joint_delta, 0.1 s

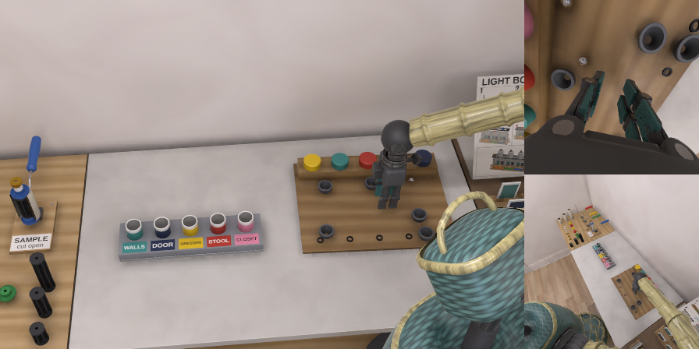R joints 143 57 24 123 -76 -62 -12, 593 -361 66, 0 1 -100, -86 52 0, 34. Torso joints 549. Base. Camera -207 633 1551, 54 -39 -75, -59 -81 0

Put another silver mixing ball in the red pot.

R499502501500499499474500 B500500500
